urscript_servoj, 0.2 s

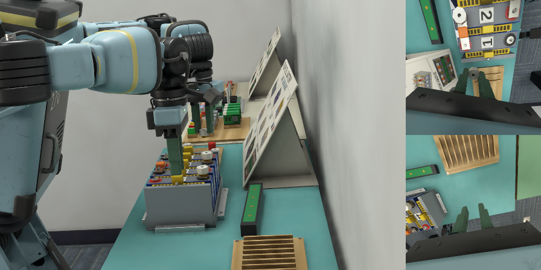R joints 124 70 -110 124 93 -85 -121, 376 -330 207, 0 -2 -100, -10 -99 2, 24. L joints 102 33 -92 109 -94 88 141, 430 117 162, 0 0 -100, -90 43 0, 23. Torso joints 484. Base. Camera 440 -1474 572, -1 97 -26, 100 -1 -9
servoj([2.1699, 1.2167, -1.9181, 2.1721, 1.6312, -1.4911, -2.1056]) # right
rq_move(199) # right
servoj([1.7724, 0.5739, -1.5986, 1.8976, -1.6444, 1.5288, 2.4548]) # left
rq_move(201) # left
set_torso([0.484])
set_base([0.000, 0.000, 0.0000])

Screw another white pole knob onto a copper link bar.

servoj([2.1765, 1.2189, -1.9140, 2.1759, 1.6342, -1.4952, -2.1038]) # right
servoj([1.7967, 0.4560, -1.5998, 1.8324, -1.6282, 1.5272, 2.7389]) # left
rq_move(215) # left
set_torso([0.483])
